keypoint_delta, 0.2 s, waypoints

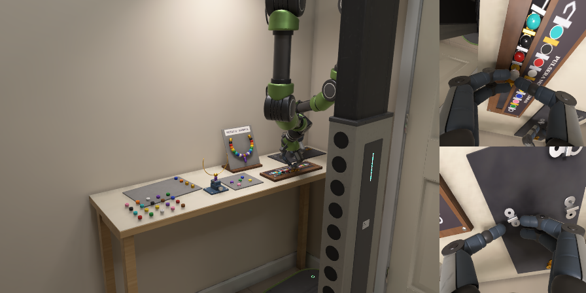R 399 665 2031, 4 100 4, -42 -2 91, 21, tips 0 -19 130, 12 19 130, -12 18 131. L 339 649 1808, 13 99 5, -71 6 70, 5, tips 0 12 129, 12 -12 131, -12 -9 130. Base. Camera 1487, 0 29 96, 100 1 0

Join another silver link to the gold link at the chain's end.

R500515500498501504502501496t500500499i500499500m500500500 L501512500503501497496501504t500499499i500502498m500500500 B501500500
